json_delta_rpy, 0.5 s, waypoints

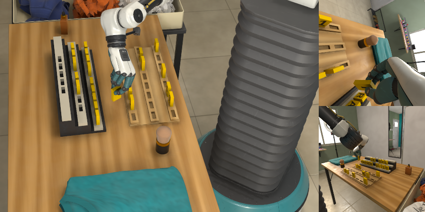R 479 -396 129, 41 -15 -90, 34 94 0, 6, tips 15 36 124, 24 57 125, 7 57 126, -10 41 57, -22 41 52. Base. Camera 1541 267 1322, -64 -30 -71, -48 87 6

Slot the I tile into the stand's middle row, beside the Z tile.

{"arm": {"position": {"x": 19.0, "y": -51.3, "z": 3.9}, "rotation": {"roll": 0.7, "pitch": -0.7, "yaw": -51.8}, "grip": 0.00, "thumb": {"thumb_x": 1.6, "thumb_y": 13.2, "thumb_z": -4.7}, "index": {"index_x": -1.2, "index_y": -5.8, "index_z": -2.2}, "middle": {"middle_x": -0.7, "middle_y": -6.9, "middle_z": -3.0}, "ring": {"ring_x": 0.1, "ring_y": 2.4, "ring_z": -1.3}, "little": {"little_x": 0.2, "little_y": 0.7, "little_z": -0.6}}, "base": {"forward": 0.0, "left": 0.1, "turn_left": 0.0}}
